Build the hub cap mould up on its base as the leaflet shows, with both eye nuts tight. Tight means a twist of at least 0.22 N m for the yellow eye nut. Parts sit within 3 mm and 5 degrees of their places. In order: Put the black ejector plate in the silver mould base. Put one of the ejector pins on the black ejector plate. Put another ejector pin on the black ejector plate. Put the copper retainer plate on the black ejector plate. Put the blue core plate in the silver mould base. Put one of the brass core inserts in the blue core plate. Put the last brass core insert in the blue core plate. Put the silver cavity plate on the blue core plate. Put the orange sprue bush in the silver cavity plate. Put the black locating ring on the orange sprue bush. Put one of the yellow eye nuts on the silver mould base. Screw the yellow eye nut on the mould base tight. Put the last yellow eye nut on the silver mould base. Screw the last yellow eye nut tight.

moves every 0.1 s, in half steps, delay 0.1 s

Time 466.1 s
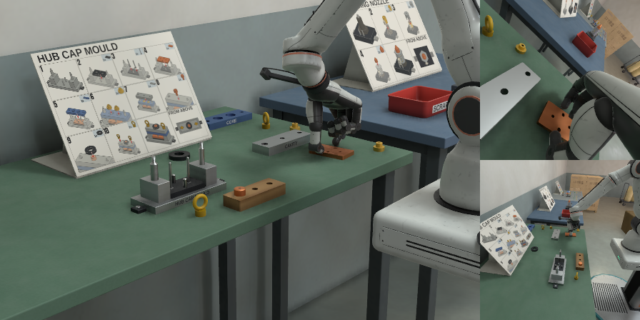C518 R553646716506600498560498580032t522529660i522604661m509562605r486557594l470556584e587512634

R501508498
R501508498
R501508498i500499500
R501498498
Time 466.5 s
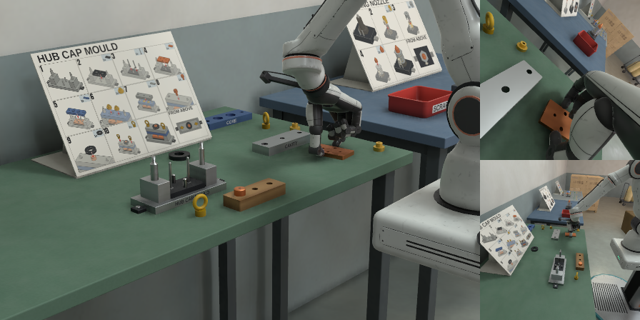C518 R553648716506600498560498580033t522529659i522605661m509562605r486557594l470556584e586513634

hold
hold
Ri500498500
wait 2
R501498498t501504495i500499500
R501496498t501504499i501495499m500500499
Rt501510498i502488497m500500496r500500496l501501497
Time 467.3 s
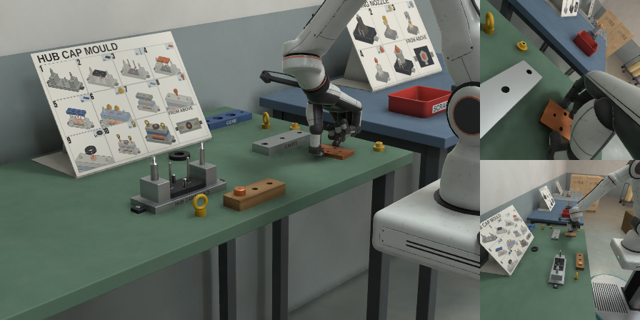C518 R553648716506600498560498580032t522530659i522604661m509562605r486557594l470556584e586513634

Rt501515498i503482494m500499495l501501496
Rt500513498i502485495m500500495r500500496
R501502498t500509498i501490497m500500495r500500496l501501497
Rm500500496r500500496l500501497
